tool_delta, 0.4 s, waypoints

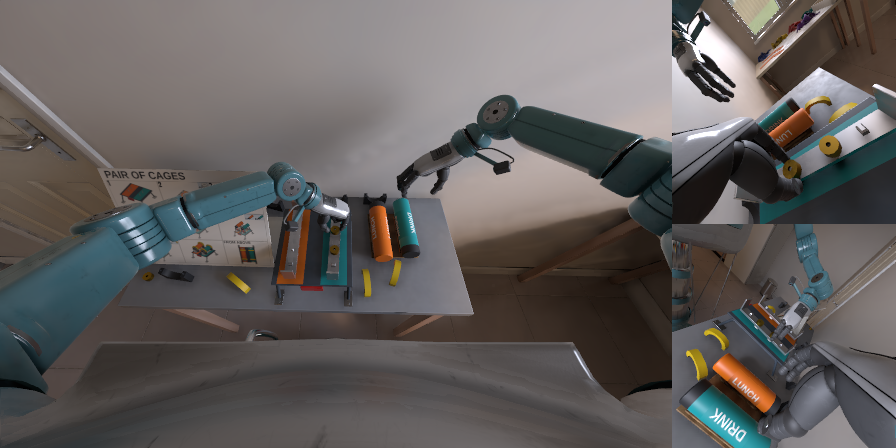R 222 455 398, 0 100 0, -100 0 -1, 64, tips 15 7 124, 24 86 125, 7 86 125. L -4 550 339, -1 100 0, -99 -1 -16, 15, tips 15 -25 125, 14 -67 128, 6 -44 74. Base. Head 0 57. Camera 1448, 0 84 54, 100 0 0

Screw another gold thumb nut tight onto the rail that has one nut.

R500500500500500500499t500500500i500500500m500500500 L501500500501501479485t500493499i501517497m500500500 B500500500
